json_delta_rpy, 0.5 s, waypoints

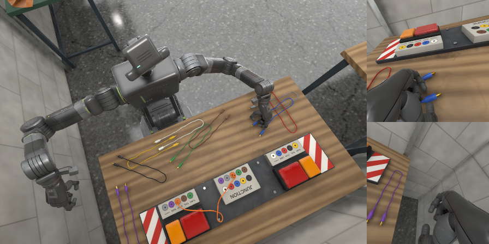R 421 -469 1042, 0 1 -100, 92 -39 0, 15, tips 17 26 106, 17 68 108, 6 43 74, -10 40 67, -22 39 60. L 443 471 831, 12 -37 -92, -96 -29 0, 15, tips 17 -26 107, 17 -68 107, 6 -43 75, -10 -40 67, -21 -39 59. Base. Camera 553 -9 1781, -30 10 -95, 41 91 -4

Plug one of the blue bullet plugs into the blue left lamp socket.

{"right": {"position": {"x": -0.2, "y": -0.2, "z": 0.1}, "rotation": {"roll": 0.0, "pitch": -0.1, "yaw": 0.0}, "thumb": {"thumb_x": 0.0, "thumb_y": -0.2, "thumb_z": 0.0}, "index": {"index_x": 0.0, "index_y": -0.2, "index_z": -0.7}, "middle": {"middle_x": 0.0, "middle_y": -0.1, "middle_z": -0.6}, "ring": {"ring_x": 0.0, "ring_y": 0.0, "ring_z": 0.2}, "little": {"little_x": 0.7, "little_y": 0.0, "little_z": -0.7}}, "left": {"position": {"x": 0.0, "y": 0.0, "z": -16.0}, "thumb": {"thumb_x": 0.7, "thumb_y": 0.2, "thumb_z": -0.8}, "index": {"index_x": 0.0, "index_y": 0.0, "index_z": -0.1}, "middle": {"middle_x": 0.0, "middle_y": 0.0, "middle_z": 0.1}, "ring": {"ring_x": -0.9, "ring_y": -0.1, "ring_z": -0.4}, "little": {"little_x": 0.3, "little_y": 0.0, "little_z": -0.1}}, "base": {"forward": 0.1, "left": 0.0, "turn_left": 0.0}}
